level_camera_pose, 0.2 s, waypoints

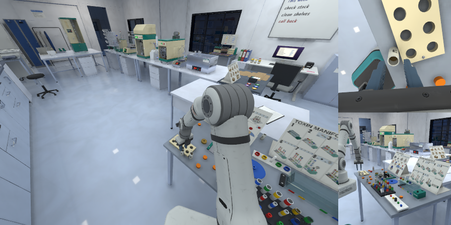R 97 660 474, 0 100 -1, 85 0 52, 32. Base. Camera 746, 0 60 80, 100 0 0
R524665369500600499585500552032 B500500500

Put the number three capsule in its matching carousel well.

R524666368500600499586500551032
